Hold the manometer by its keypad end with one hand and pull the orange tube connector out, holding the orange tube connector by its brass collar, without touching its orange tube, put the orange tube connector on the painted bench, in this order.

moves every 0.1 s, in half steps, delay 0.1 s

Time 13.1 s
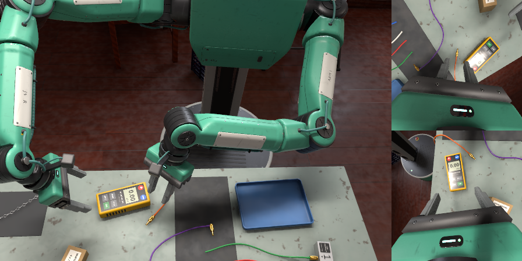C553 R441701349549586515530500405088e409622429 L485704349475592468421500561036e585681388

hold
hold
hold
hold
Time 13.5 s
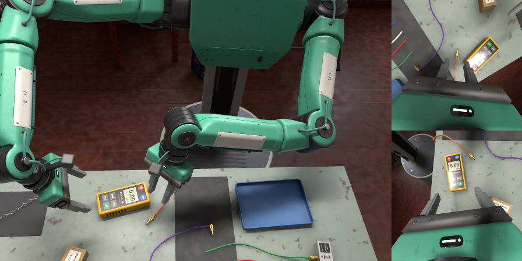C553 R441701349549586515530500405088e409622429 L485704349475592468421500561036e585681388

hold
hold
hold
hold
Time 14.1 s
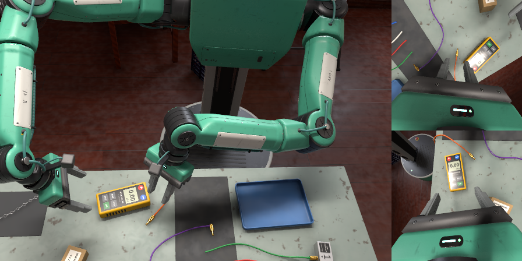C553 R441701349549586515530500405088e409622429 L485704349475592468421500561036e585681388

done
